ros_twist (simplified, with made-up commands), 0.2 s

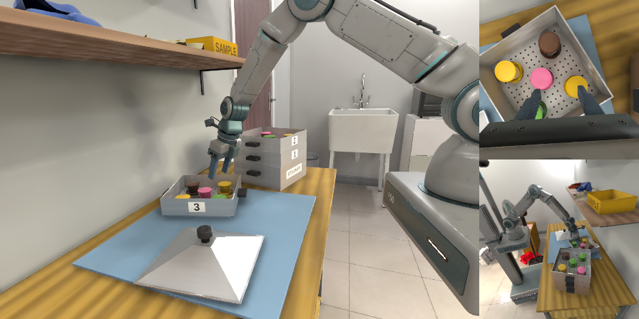R 634 -269 108, 32 -13 -94, -39 -92 -1, 63. Camera 401 543 382, 18 -95 -27, -98 -18 -4

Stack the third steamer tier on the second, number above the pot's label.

twist: {linear: {x: 0.047, y: 0.178, z: 0.018}, angular: {x: 0.11, y: 0.34, z: 0.51}}
gripper: {position: 0.030}
